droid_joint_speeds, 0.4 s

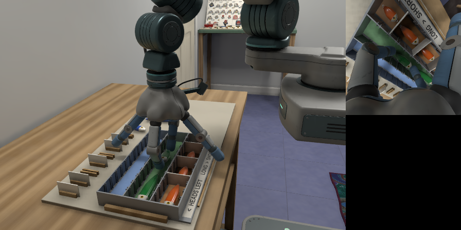R joints 12 -70 31 112 0 36 -32, 421 273 41, 0 0 -100, 2 100 0, 55, tips 0 -37 157, 119 0 142, 0 37 157, -120 0 142. Torso joints 571. Base. Camera 235 796 370, 28 -88 -39, -96 -29 -4

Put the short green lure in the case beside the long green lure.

[0.01, -0.01, 0.07, -0.02, 0.00, -0.05, 0.00, 0.75, 0.000, 0.000, 0.000, 0.002, 0.000, 0.000, 0.000, 0.000, 0.000, 0.000, 0.000, 0.000, 0.000, 0.000, 0.000, 0.000]
